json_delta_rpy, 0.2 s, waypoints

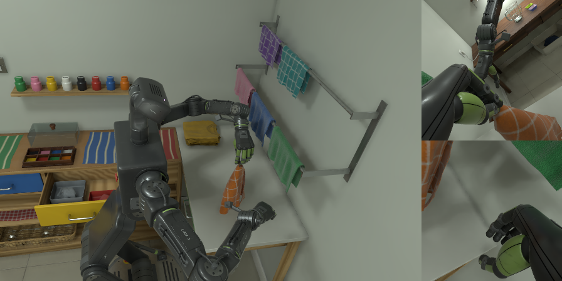R 475 -219 372, 26 18 -95, 77 55 31, 30, tips 15 24 124, 21 69 125, 4 70 126, -13 70 121, -27 72 109. L 431 -18 519, -4 -24 -97, 13 96 -25, 0, tips 14 -44 124, 23 -47 125, 4 -50 127, -13 -47 122, -27 -49 109. Base. Camera -48 -923 1383, 28 75 -60, 95 -28 10

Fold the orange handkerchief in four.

{"right": {"position": {"x": 0.0, "y": -0.6, "z": 0.0}, "thumb": {"thumb_x": -0.8, "thumb_y": 0.0, "thumb_z": 0.2}, "index": {"index_x": 0.0, "index_y": 0.1, "index_z": 0.0}, "middle": {"middle_x": 0.3, "middle_y": -0.3, "middle_z": 0.0}, "ring": {"ring_x": 0.0, "ring_y": -0.3, "ring_z": 0.0}, "little": {"little_x": -0.1, "little_y": -0.5, "little_z": 0.0}}, "left": {"position": {"x": -0.4, "y": -0.3, "z": 0.2}, "thumb": {"thumb_x": 3.1, "thumb_y": -21.0, "thumb_z": -9.2}, "index": {"index_x": -3.3, "index_y": 10.3, "index_z": -4.5}, "middle": {"middle_x": 0.9, "middle_y": 9.2, "middle_z": -4.7}, "ring": {"ring_x": 0.0, "ring_y": -0.5, "ring_z": 0.0}, "little": {"little_x": -0.1, "little_y": 0.1, "little_z": 0.0}}}
